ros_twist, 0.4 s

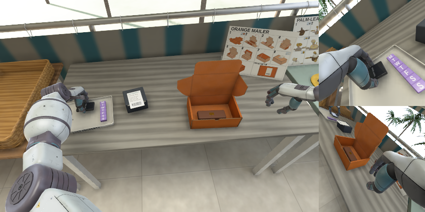R 639 -254 932, 12 7 -99, 83 53 14, 31, tips 22 32 153, 30 84 154, 6 83 154. L 834 688 825, 0 0 -100, -100 -3 0, 50, tips 22 -21 153, 30 -91 155, 6 -92 154. Base. Camera 167 278 1590, 63 -1 -78, -7 -100 -4

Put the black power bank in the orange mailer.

right_twist: {linear: {x: 0.000, y: 0.000, z: 0.000}, angular: {x: 0.00, y: 0.00, z: 0.00}}
right_gripper: {position: 0.031}
right_thumb: {thumb_x: 0.000, thumb_y: 0.000, thumb_z: 0.000}
right_index: {index_x: 0.000, index_y: 0.000, index_z: 0.000}
right_middle: {middle_x: 0.000, middle_y: 0.000, middle_z: 0.000}
left_twist: {linear: {x: -0.020, y: -0.069, z: 0.158}, angular: {x: 0.00, y: 0.00, z: 0.00}}
left_gripper: {position: 0.035}
left_thumb: {thumb_x: 0.000, thumb_y: 0.000, thumb_z: 0.000}
left_index: {index_x: 0.000, index_y: 0.000, index_z: 0.000}
left_middle: {middle_x: 0.000, middle_y: 0.000, middle_z: 0.000}
cmd_vel: {linear: {x: 0.000, y: 0.000}, angular: {z: 0.000}}
